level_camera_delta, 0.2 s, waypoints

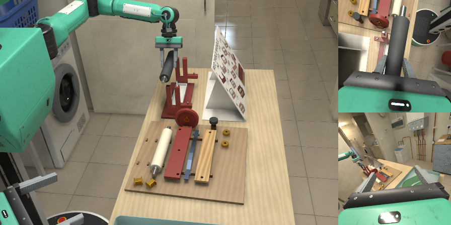R -243 538 460, 78 16 60, 59 11 -80, 110. L -52 761 1371, -7 92 -38, -99 0 17, 44. Base. Camera 984, -4 60 80, 100 7 0

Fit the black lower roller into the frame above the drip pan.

R499500499500500500500 L531515543500503500489 B500499500
